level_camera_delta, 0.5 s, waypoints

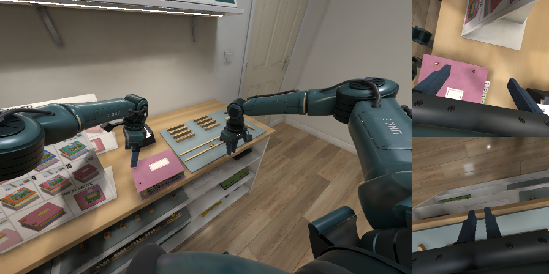R 115 428 458, 0 100 0, -80 0 -60, 17. L -302 389 395, -30 93 -21, -57 0 82, 108. Base. Camera 510, 0 60 80, 100 0 0

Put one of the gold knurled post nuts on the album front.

R499501500500500499500 L500501501500500500500 B617530499
